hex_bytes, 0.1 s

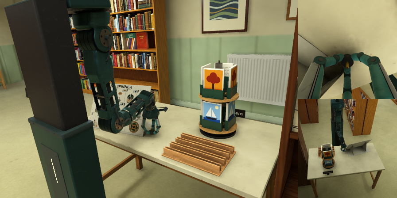R -28 584 1130, 0 100 0, -22 0 -98, 24, tips 0 -19 151, 17 10 151, -19 11 152. Base. Camera 1333, -3 32 95, 100 8 0

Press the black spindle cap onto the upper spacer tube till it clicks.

8237DB712800800800F07800800800800800800800800800800800800
